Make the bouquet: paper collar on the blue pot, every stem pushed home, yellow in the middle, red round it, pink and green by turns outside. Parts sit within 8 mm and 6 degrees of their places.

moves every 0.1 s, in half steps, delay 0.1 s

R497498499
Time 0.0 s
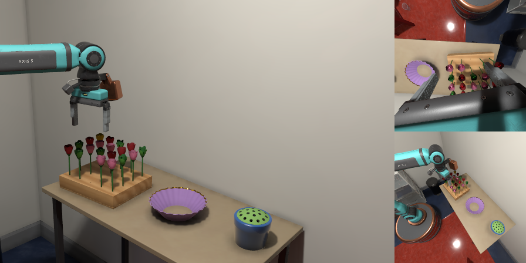C518 R420611576500600500407500536110

E510509
E535532
E567561
E592584
E598589
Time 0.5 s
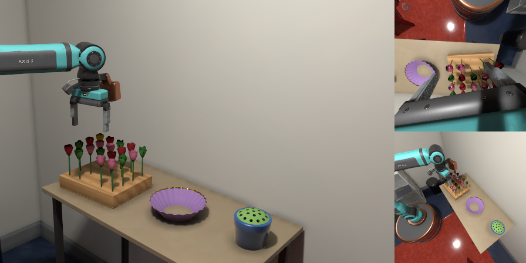C518 R420611576500600500407500536110

E580573
hold
hold
hold
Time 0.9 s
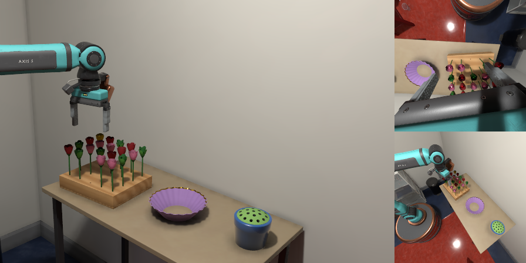C518 R420611576500600500407500536110

hold
hold
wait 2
B500498500
B499491500
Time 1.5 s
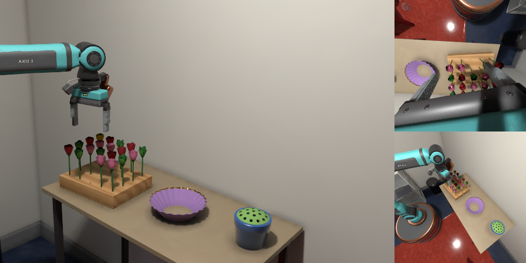C518 R420611576500600500407500536110

B498480500
B497467500
B496456500
B495447500
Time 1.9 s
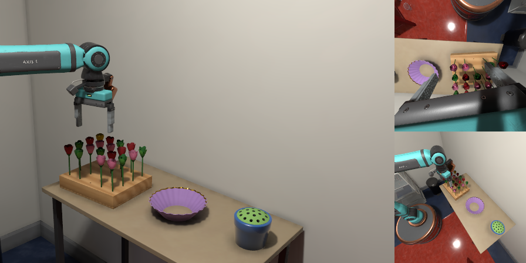C518 R426610573500600500407500536110

B494439500
B494433500
B494430500
B494428500
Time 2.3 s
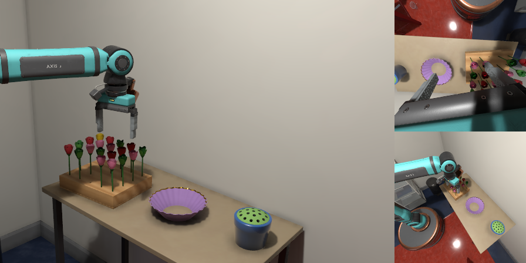C518 R447611563500600500407500536110

B494429500
B494431500
B494436500
B495443500
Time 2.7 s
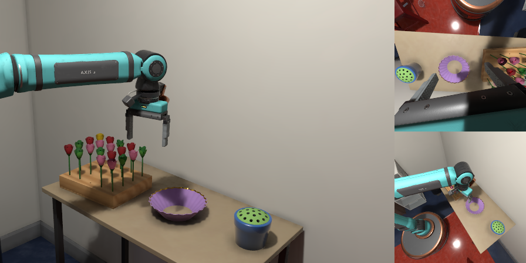C518 R473611550500600500407500536110

B495452500
B496462500
B497473500
B499485500
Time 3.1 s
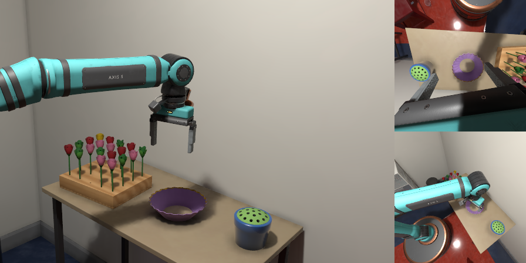C518 R491611541500600500407500536110

hold
hold
hold
hold
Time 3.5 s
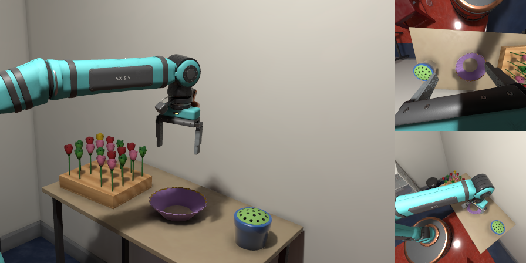C518 R494611539500600500407500536110

hold
hold
hold
R518510497503510497500
R542524497505520492500
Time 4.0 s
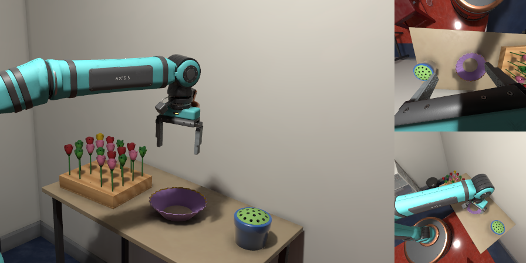C518 R494611539500600500407500536110

R568540497510532487500
R585550496512540482500
R595556495513546481500
R598558493514548479500
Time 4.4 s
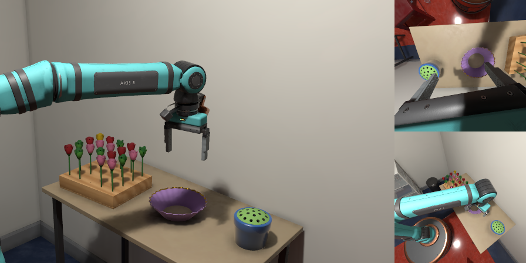C518 R502616539505600503412503548110

R601558493515548479500
R602558493514548478500
R601558493514548479500
R601558492513550478500
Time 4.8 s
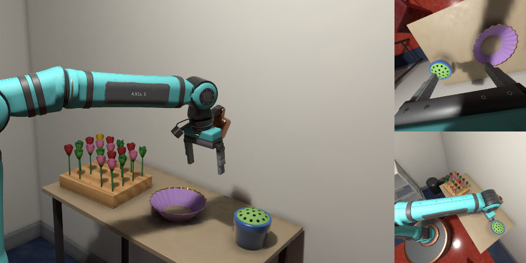C518 R518625538516598508428506569110

R602558493514550478500
R603558491515550478500
R602556492515548479500
R600558490515548479500
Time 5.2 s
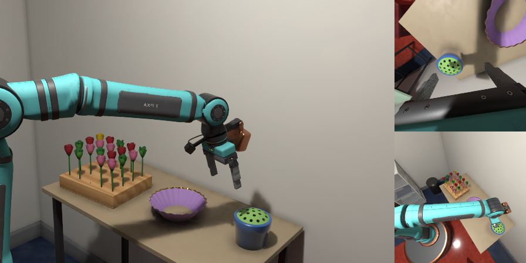C518 R534634537529595509449507586110

R601558490514548478500
R600558489514548478500
R597554491512546479500
R588548491512542481500
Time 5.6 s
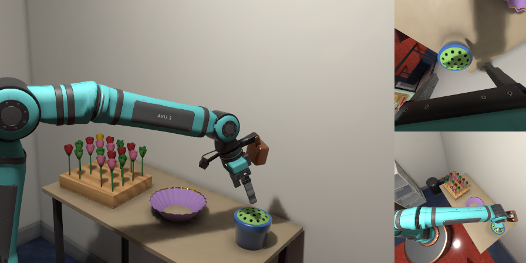C518 R549643536540591507473505596110

R566536493510532484500
R543522496507522490500
hold
hold
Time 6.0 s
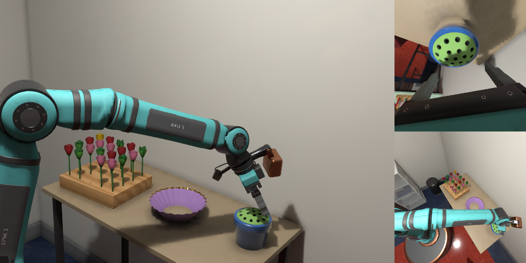C518 R561650535549587504492500600110

hold
R498498498
hold
hold
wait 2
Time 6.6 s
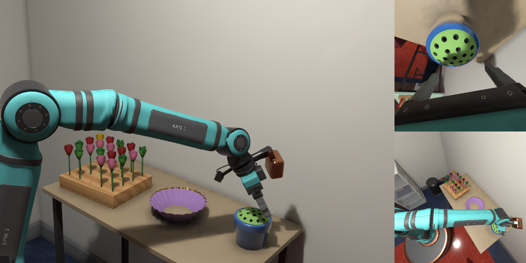C518 R562651535550587503494500600110

R496494497
hold
hold
R496494499
R496496499
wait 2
R509514498500498500500
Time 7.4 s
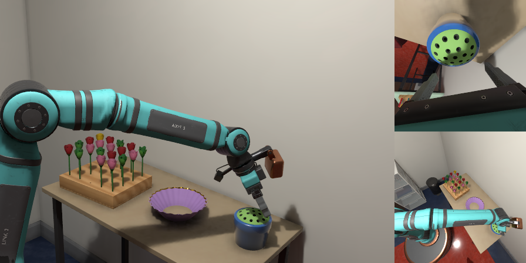C518 R562650535550587503494500600110

R519532498
R531554498
R537564500500498500490
R529558500
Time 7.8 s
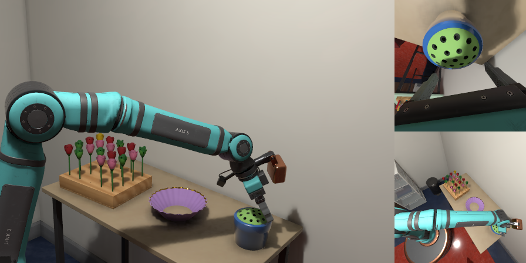C518 R565656535549587504493500600107

R516548499
R496528499
R478514497
R458504497
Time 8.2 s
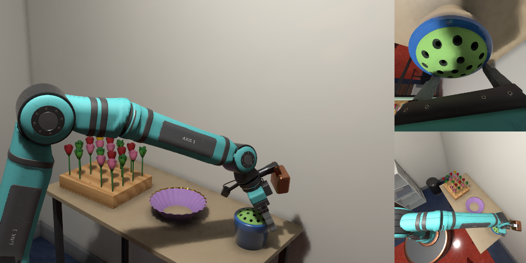C518 R568663535549587504493500600100

R442498495
R425498496
R417498494
R416496492
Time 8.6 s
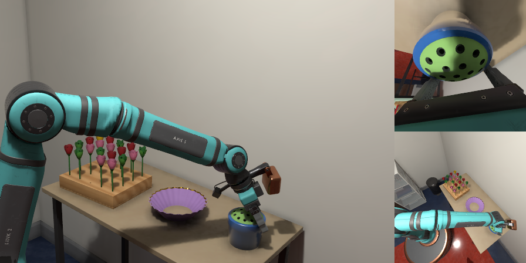C518 R560664534550587504492500600103

R413500493500500500500
R413498493
R413496493500500500496
R414496491
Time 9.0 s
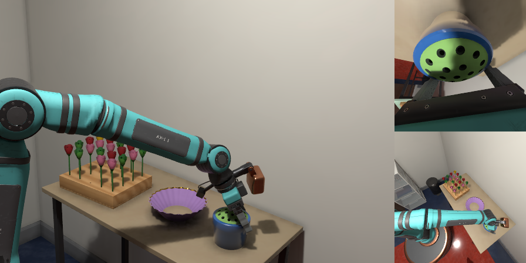C518 R548664534550587504492500600104

R416496492
R415496494
R421496495
R436494494
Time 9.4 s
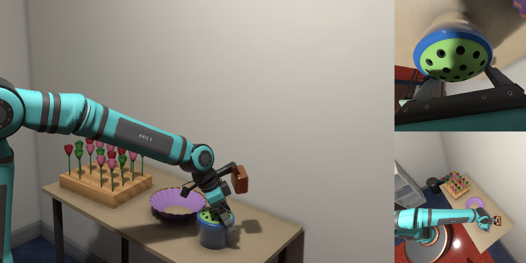C518 R536664533550587504492500600104

R454496496
hold
hold
R492496498
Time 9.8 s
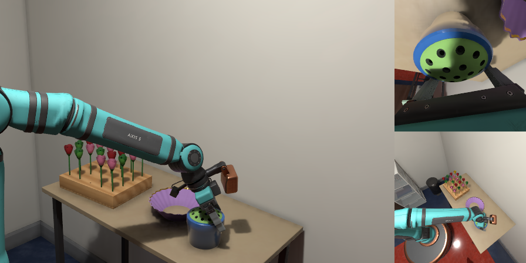C518 R529664532550587504492500600104

hold
hold
R494496499500500500510
hold
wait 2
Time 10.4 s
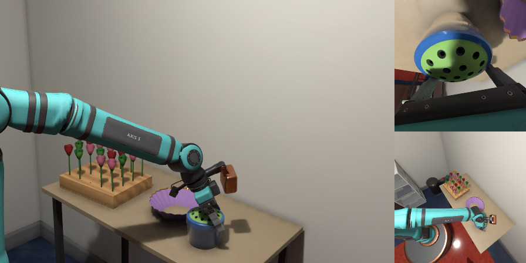C518 R529664532550587504492500600110

R497484497
R492460498
R488430499500498502500
R485400503501494504500
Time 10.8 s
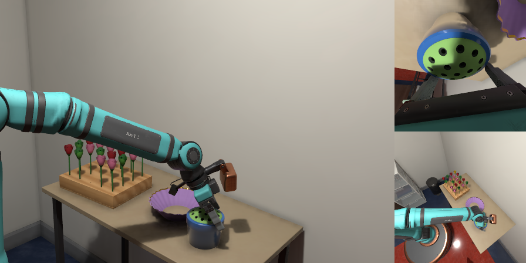C518 R528661532550587504492500600110

R485396511504486511500
R487414522506476518500
R491436531509466523500
R492452537509462527500
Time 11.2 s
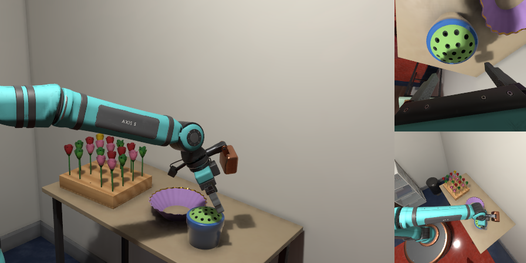C518 R526647534544589509485498599110

R492458539512458529460
R493460538511458529460
R491464537511458530460
R491468538513458530460
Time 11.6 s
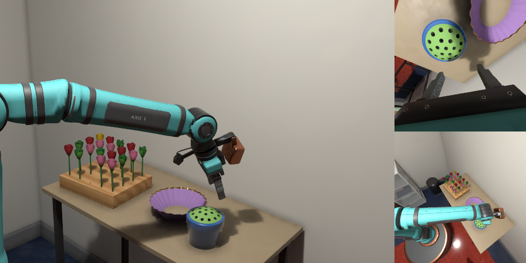C518 R526641540527594521465489593070

R491476536511458531460
R492486535513458530477
R490496534511458531500
R491506535511458530500
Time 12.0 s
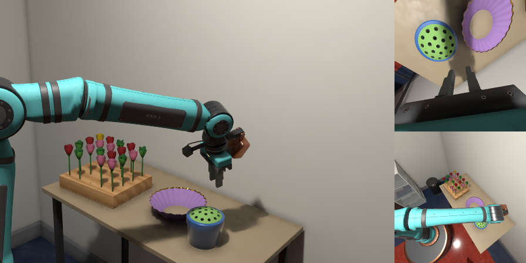C518 R525638545506595530448477583027

R492516534510458530500
R491526534511460530500
R490536532510460531500
R489546531512460531500
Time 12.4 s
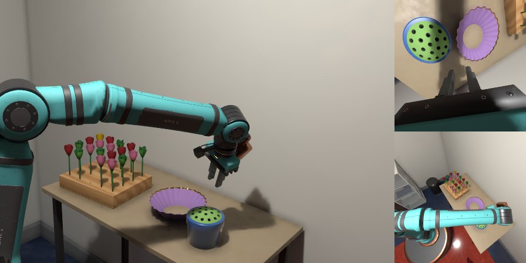C518 R524641551485593534436464568027

R491554531511458531500
R490564531511458530500
R491566530510458531500
R491568529511458532500
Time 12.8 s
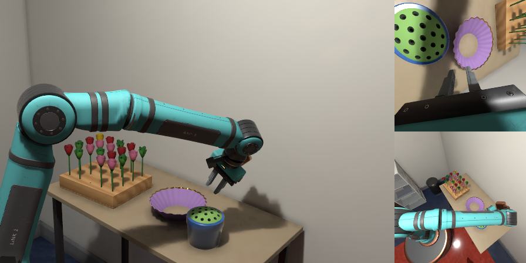C518 R523649555463587533430450551027

R492568527510460529500
R492566526511462529500
R494554522508468523500
R496536513506478517500
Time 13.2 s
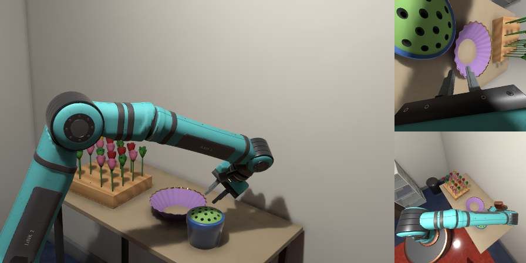C518 R522660560444578528430437533027

R496520506
R496506502502494506500
hold
hold
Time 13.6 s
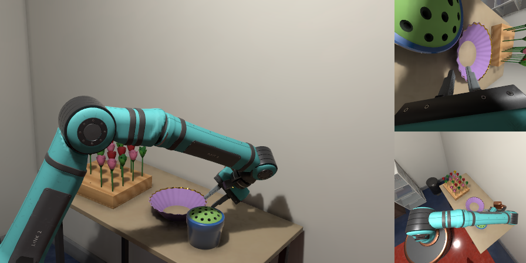C518 R521664561437574525431432527027

R498498501
hold
hold
R487512505
R474528510
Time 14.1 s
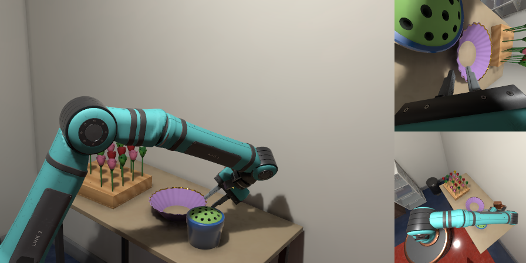C518 R521664561437573524432432526027

R461546515
R453552516499500498496
R460542513
R471528507
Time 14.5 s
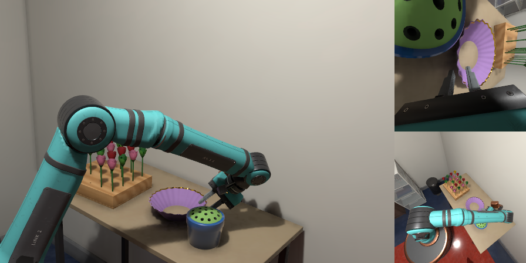C518 R516671564437574524431432527023

R484514504500500500496
hold
R496500501500500500496
hold
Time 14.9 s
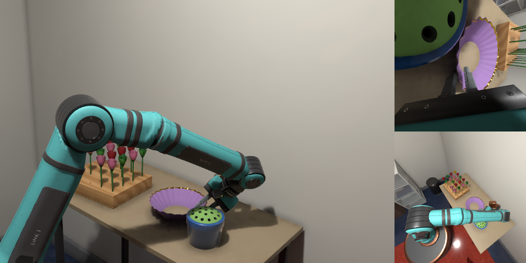C518 R514674565437574524431432527015

R497496499500500500496
hold
R497496499500500500497
hold
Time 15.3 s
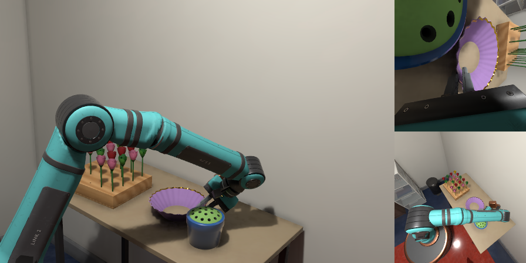C518 R513674565437574524431432527005

R497498499500500500497
hold
hold
R497492499
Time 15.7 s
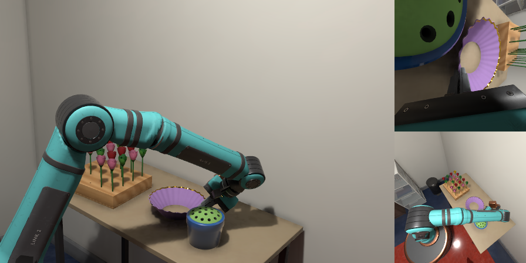C518 R513674565437574524431432527002

R499472498
R500446496502502499506
R503410486502504499500
R507384469500510500500
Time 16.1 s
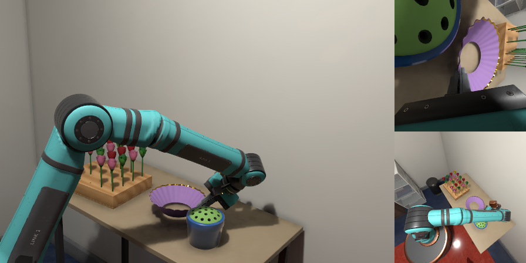C518 R514670564437574525432432527002

R514376447500516500500
R522382422500524500500
R529404400500530500500
R536426384500536500500
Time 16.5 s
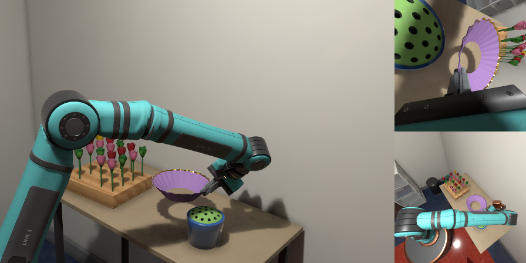C518 R516652557439574530434432532002

R540446373500538500500
R543462366500540500500
R541468363500540500500
R542474365499542498500
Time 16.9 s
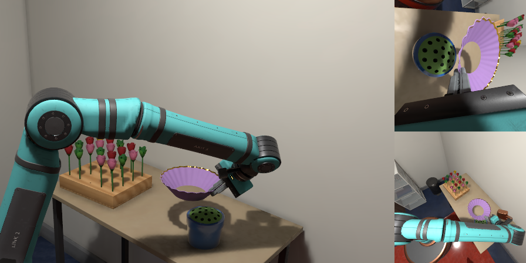C518 R523644538446573542442432545002

R538480376499538498500
R533490394499532499500
R521500428500522500500
R512506460
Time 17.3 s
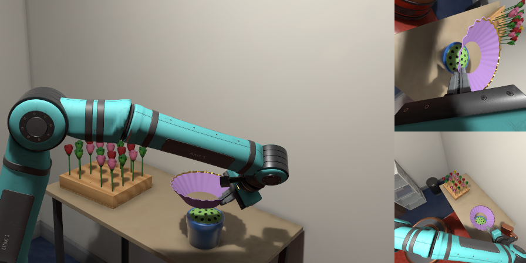C518 R529642519456573551452432555002

hold
hold
hold
R497498497
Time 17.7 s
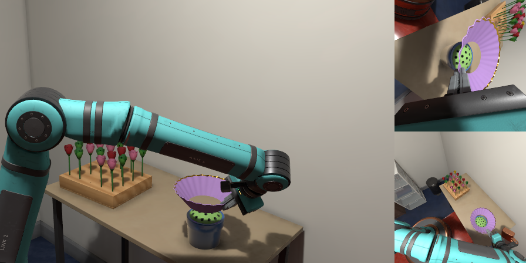C518 R530643516458573553454432557002

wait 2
R500512497498500496500
R501526496499500494500
R501538493499500494500
R499540494
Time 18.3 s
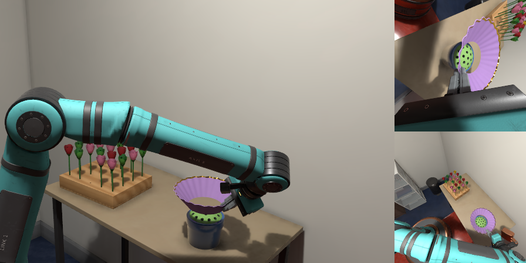C518 R530644516459574553453433558002

R498532496500500497500
R498522499
R498512499
hold
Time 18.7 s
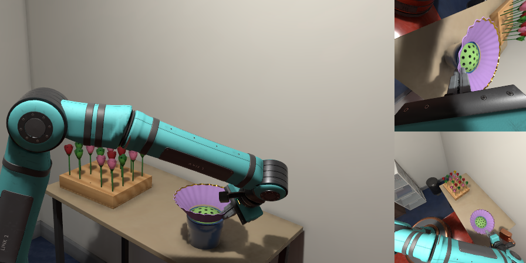C518 R530650515460575553452434557002

hold
hold
hold
R497498500500500500524
hold
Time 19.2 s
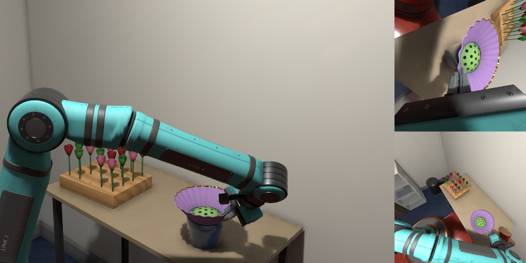C518 R530651515460575553452434558002

hold
hold
R502486491
R513468479
